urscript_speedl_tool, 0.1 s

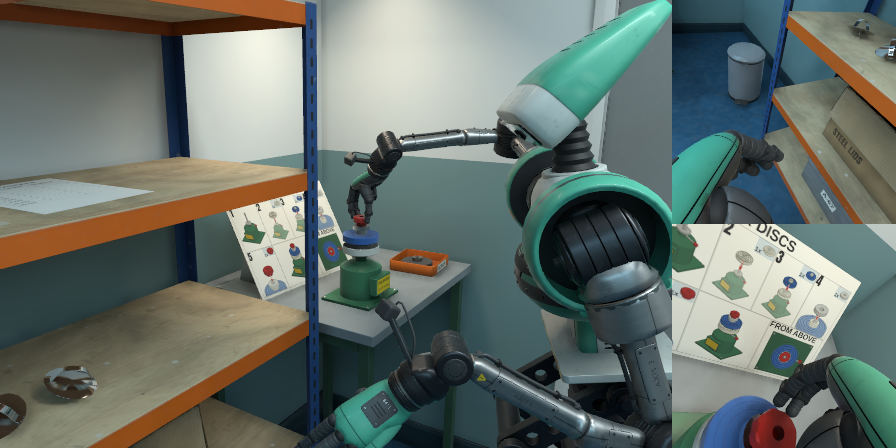R 69 339 1465, 0 100 0, -47 0 88, 44, tips 16 16 125, 24 76 125, 7 75 125, -10 43 56, -22 42 51. L -7 494 724, -41 71 58, 71 -16 69, 96, tips 15 12 123, 21 -106 124, 4 -106 125, -13 -107 122, -28 -104 102. Base. Camera 569, 0 24 97, 100 0 0

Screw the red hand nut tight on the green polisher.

speedl(in_tool([0.000, -0.004, 0.002, 0.00, 0.01, -2.00]), a=5) # right
rq_move(115) # right
set_thumb([0.000, 0.000, 0.000]) # right
set_index([0.000, 0.000, 0.000]) # right
set_middle([0.000, 0.000, 0.000]) # right
set_ring([0.000, -0.001, 0.016]) # right
set_little([0.000, -0.001, 0.016]) # right
speedl(in_tool([0.000, 0.000, 0.000, 0.00, 0.00, 0.00]), a=5) # left
rq_move(0) # left
set_thumb([0.000, 0.000, 0.000]) # left
set_index([0.000, 0.000, 0.000]) # left
set_middle([0.000, 0.000, 0.000]) # left
set_ring([0.000, 0.000, 0.000]) # left
set_little([0.000, 0.000, 0.000]) # left
set_base([0.000, 0.000, 0.00])
